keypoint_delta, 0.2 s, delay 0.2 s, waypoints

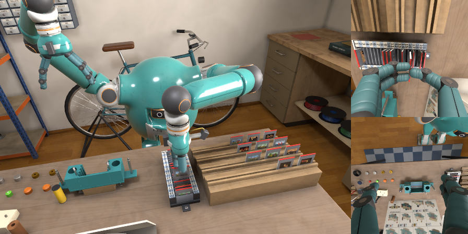R -359 273 648, 0 100 0, 99 0 17, 126, tips 0 -75 146, 12 74 147, -12 74 147. L -15 495 467, -1 100 0, 16 0 -99, 0, tips 0 8 128, 12 -7 130, -12 -7 130. Base. Camera 598, -3 55 83, 100 6 0

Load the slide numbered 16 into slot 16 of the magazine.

R500500500 L500514500499499499499499499t500491494i500508495m500508495 B500500500
